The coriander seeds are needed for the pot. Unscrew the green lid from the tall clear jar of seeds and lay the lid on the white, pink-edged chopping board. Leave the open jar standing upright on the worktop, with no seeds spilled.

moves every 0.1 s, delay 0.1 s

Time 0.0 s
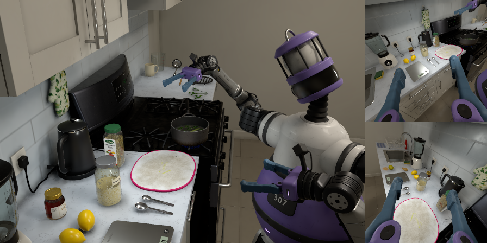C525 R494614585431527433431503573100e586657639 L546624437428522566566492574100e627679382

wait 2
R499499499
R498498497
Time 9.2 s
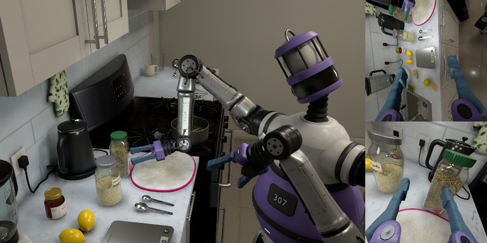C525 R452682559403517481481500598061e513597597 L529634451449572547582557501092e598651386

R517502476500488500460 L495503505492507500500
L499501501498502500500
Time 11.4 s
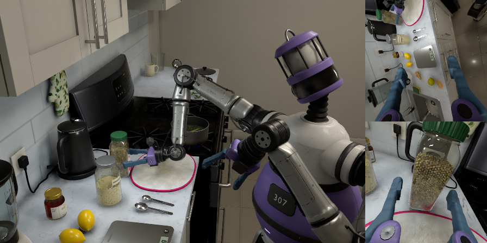C525 R442690572402517511511500599100e509610602 L527636453454578542581556485092e594647389

R484503501
R492501500
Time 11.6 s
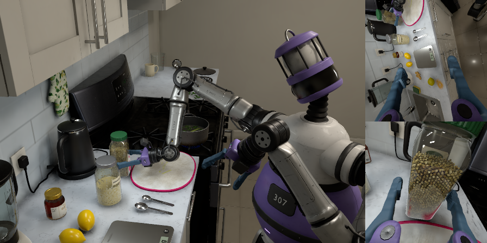C525 R436691573402517511511500599100e508612602 L527636453454578542581556485092e594647389

R498500500
hold
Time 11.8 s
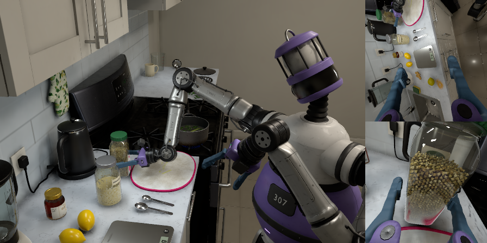C525 R434692573402517511511500599100e508613602 L527636453454578542581556485092e594647389

R500500500500500500460
R500500500500500500460
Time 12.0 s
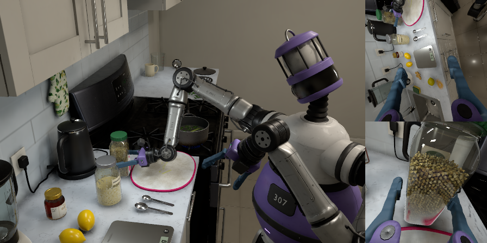C525 R434692573402517511511500599100e508613602 L527636453454578542581556485092e594647389

R500500500500500500460
hold
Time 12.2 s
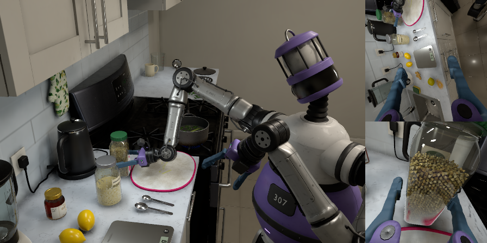C525 R434692573402517511511500599093e508613602 L527636453454578542581556485092e594647389

R500500500500500500460
R500500500500500500490
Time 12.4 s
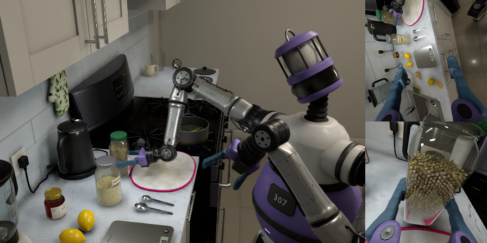C525 R434692573402517511511500599077e508613602 L527636453454578542581556485092e594647389

R500500500500500500490
R500500500500500500490
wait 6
R500501500
hold
hold
R501494500 L498501501497503500500
R502486498 L496502503494506500500
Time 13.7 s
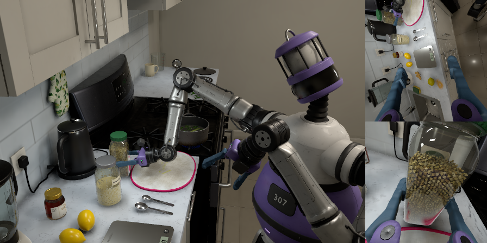C525 R434692573402517511511500599077e508613602 L527636453454578542581556485092e594647389

R506476493500498500500e508478496 L494503505491509500500
R513473488500496500500e511474496 L493504506488512499500
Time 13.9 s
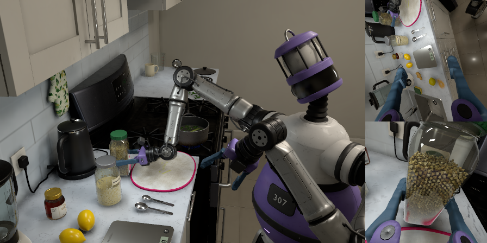C525 R435689572402518511511500599077e509610602 L526636454456580541580555479092e593646390

R520478481500490501500e512478499 L492504507487513499500
R524487476500484501500e511483500 L491505507488514499500
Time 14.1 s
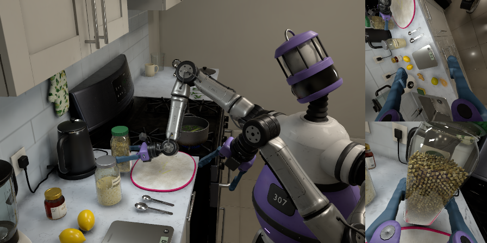C525 R437683570402518507507500600077e512604601 L524637455460584537578553467092e590643392

R526494474500482500500e509489501 L491505507488514498500e491479510
R528499472500481500500e506493502 L492505507488514498500e492476510
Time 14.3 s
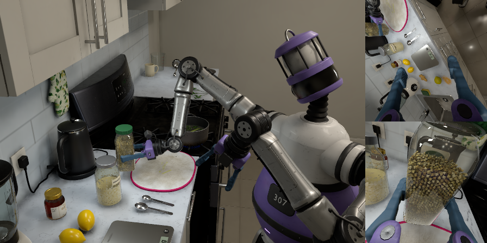C525 R443680564402517495495500600077e514600601 L522638457464587534574548453092e587640395

R528500471500481500500e504496501 L492503507489514498500e490482513
R527501471500481500500e502497500 L491504507490515497500e490481514
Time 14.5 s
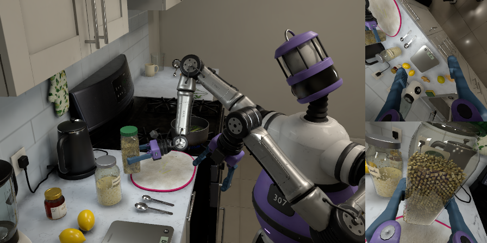C525 R449680558403518482481500598077e516599601 L520639459469591529569542441092e585634397

R526501470500481500500e500498498 L491505507490515497500e492478514
R526501469500481500500e499499498 L492504507490515497500e492481517
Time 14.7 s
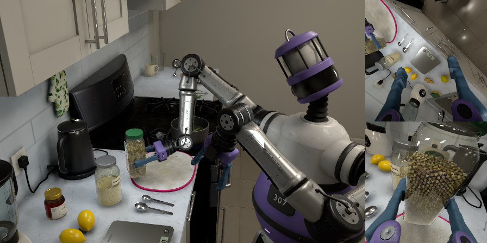C525 R455680551407518468467500594077e516598602 L518640460474593525562535430092e583630401

R525501468500481500500e499501498 L492504507490515497500e492481517
R524500468500481500500e498501497 L491505507491515496500e493482519
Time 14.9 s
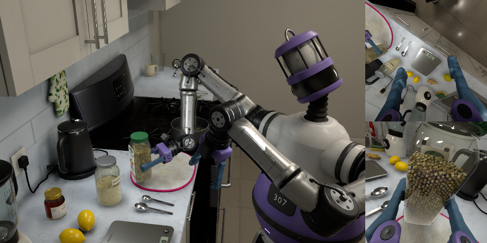C525 R460681544413518455454500589077e516597601 L516641462479596520554528421092e581626405

R523500467499481500500e497501496 L491504507492515496500e491484520
R523500466499481500500e495503496 L492504507492515496500e492483522
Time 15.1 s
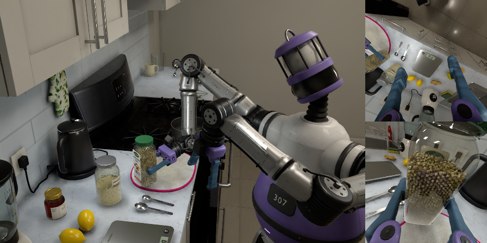C525 R466681537420518443442500581077e516598601 L514642464484598515545521413092e579621409

R523501466500481500500e495503495 L492504507492516495500e492483524
R522501467500481500500e494503494 L492504507493516495500e492482526
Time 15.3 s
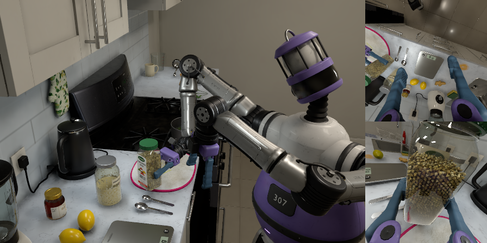C525 R470681530429517432431500572077e515598600 L512643465489599510535514407092e577618414

R521501467500480500500e493504493 L491504507493516494500e494482529
R521500466500481500500e492504492 L492503506494515495500e493487528
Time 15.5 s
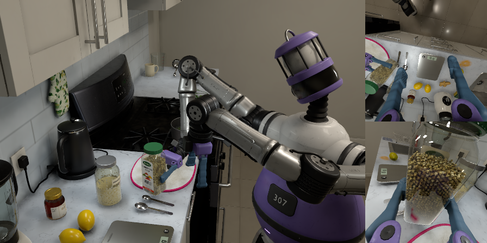C525 R475681522440517422421500561077e513599598 L511644467495600506523507403092e576614420

R521500466500481500500e491504489 L495502504496509497500
R522500466500481500500e490504486
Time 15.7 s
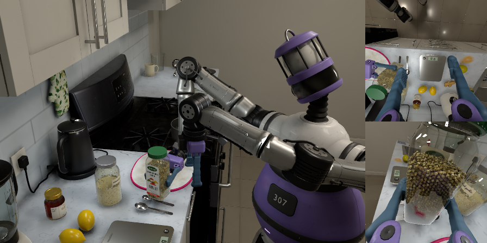C525 R480682514452517414413500549077e511600597 L509645468499600501511501401092e574611426

R522500465500483500500e489505483
R523501463500486500500e488505478 L501500499
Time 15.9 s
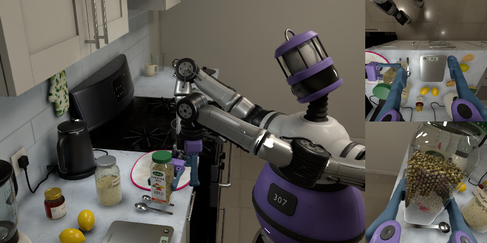C525 R484682507465517408407500536077e509601594 L508645469500600500509500400092e574611428

R524501458500492500500e486513481
R526500454e484518480
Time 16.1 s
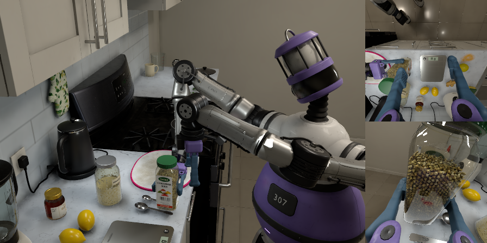C525 R489682498475517405403500525077e506602589 L508645469500600500509500400092e574611428

R527500454e483518474
R526501456e484517467
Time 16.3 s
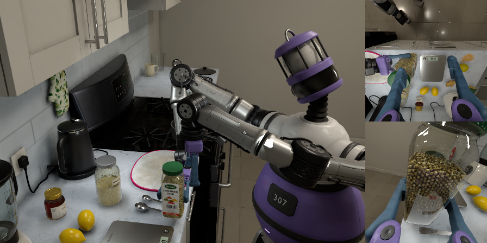C525 R495682488477518404403500523077e502606585 L508645469500600500509500400092e574611428

R523500461e487517470
R520500467e491513471
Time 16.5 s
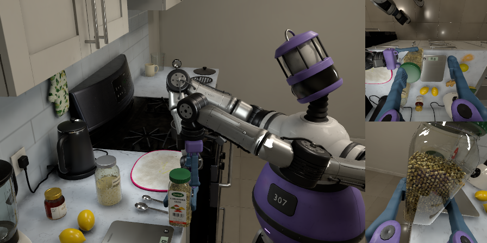C525 R500683478477518404403500523077e498610577 L508645469500600500509500400092e574611428

R515500475e495507472
R510499482e496507484
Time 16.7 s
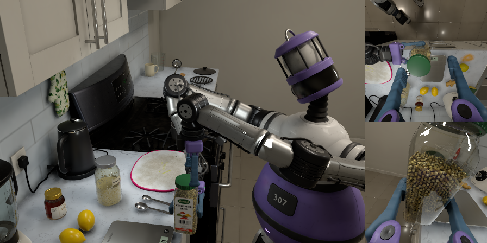C525 R505683470477518404403500523077e496612571 L508645469500600500509500400092e574611428

R506499490e497509495
R502499497e498508503
